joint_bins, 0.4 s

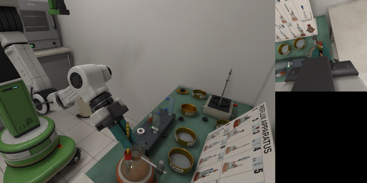R joints 6 28 -17 101 -2 -83 13, 979 -14 234, 71 -2 -70, -3 -100 0, 13. Torso joints 506. Base. Camera 1154 -251 553, -47 75 -47, 84 54 2

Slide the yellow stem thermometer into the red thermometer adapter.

128 121 128 120 126 142 128 0 128 128 128 128
